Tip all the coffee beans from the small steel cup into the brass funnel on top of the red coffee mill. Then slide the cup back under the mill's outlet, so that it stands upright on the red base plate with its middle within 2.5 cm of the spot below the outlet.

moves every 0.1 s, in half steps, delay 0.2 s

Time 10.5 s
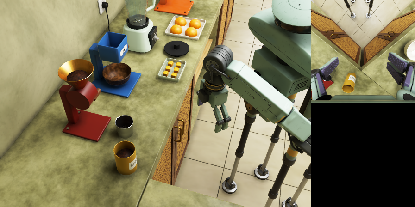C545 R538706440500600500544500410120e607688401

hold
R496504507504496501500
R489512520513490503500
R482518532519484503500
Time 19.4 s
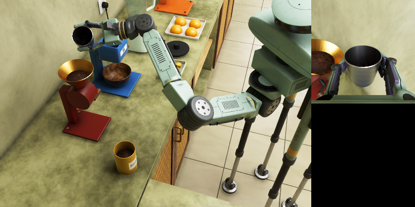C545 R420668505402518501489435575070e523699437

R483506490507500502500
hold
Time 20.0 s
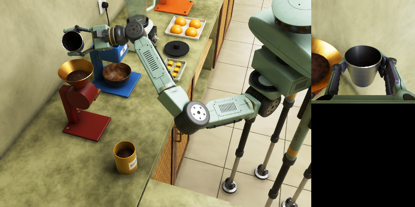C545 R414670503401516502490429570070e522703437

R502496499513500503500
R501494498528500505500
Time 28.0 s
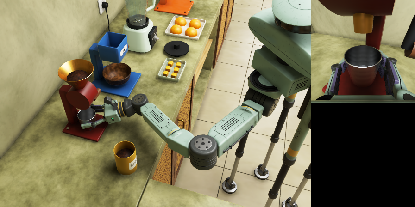C545 R416753482403522490490500599070e532727418

hold
hold
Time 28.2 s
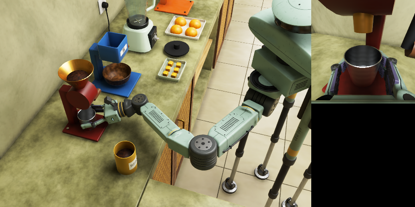C545 R416753482403522490490500599076e532727419

hold
hold
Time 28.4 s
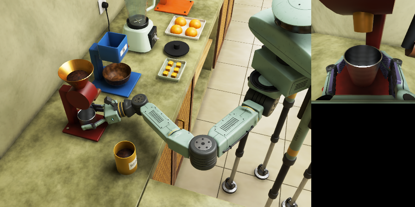C545 R416753482403522490490500599092e532728419

R511500501500500500504
R530498504
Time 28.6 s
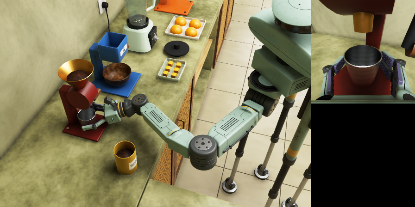C545 R416753482403522490490500599092e532728419

R549498505
R562496506
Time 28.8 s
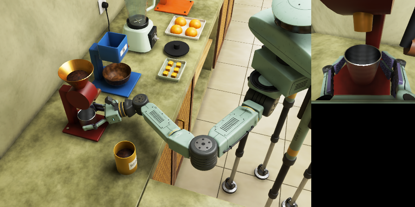C545 R418753483403522490490500599094e532728418

R572494507
R581486507
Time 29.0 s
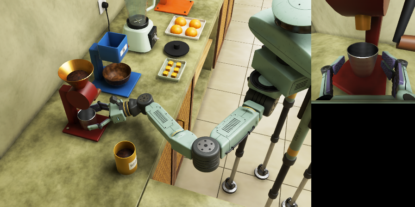C545 R425753483403522490490500600096e535727415

R581478507e527478478
R572472507
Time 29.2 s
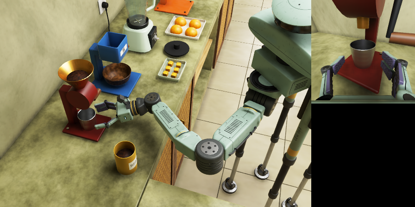C545 R433751484403522490490500600096e538727413

R562470506
R549472505
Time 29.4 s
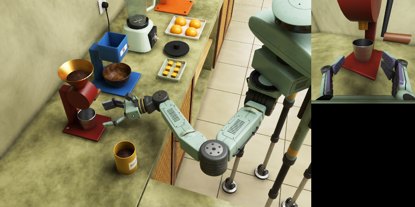C545 R441748485403522490490500600096e541724411

R532478502
R515488502
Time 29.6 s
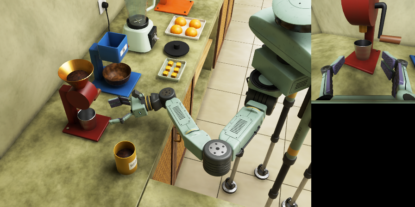C545 R445746485403522490490500600096e542723410

hold
hold
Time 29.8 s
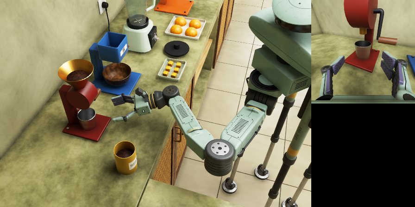C545 R449744486403522490490500600096e543721409

hold
hold
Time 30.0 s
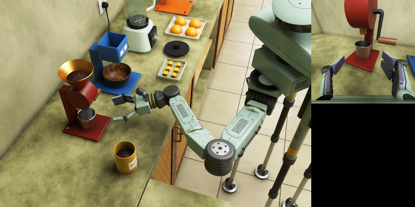C545 R448744485403522490490500599096e543721409

hold
hold
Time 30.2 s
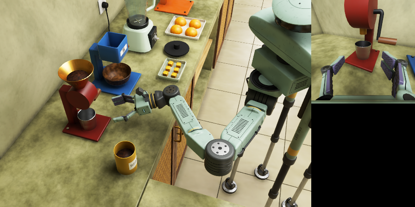C545 R448744486403522490490500599096e543721409

hold
hold
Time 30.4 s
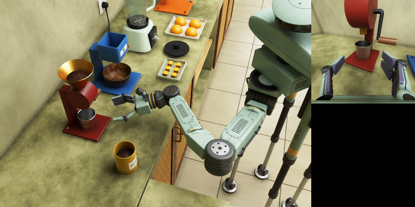C545 R448744485403522490490500599096e543721409

hold
hold
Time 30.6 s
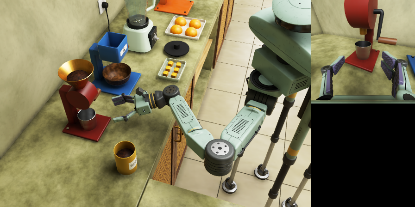C545 R448744485403522490490500599096e543721409

done
